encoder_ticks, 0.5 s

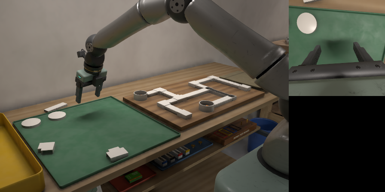R joints -16 52 1 68 -4 42 9, 737 198 87, 31 6 -95, 17 -99 0, 82. Torso joints 511. Camera -166 642 477, 72 -58 -37, -63 -78 1
1865,2640,2058,2820,2001,2523,2155,82,511

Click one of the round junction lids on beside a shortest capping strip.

1791,2801,2049,2550,1984,2552,2188,82,511
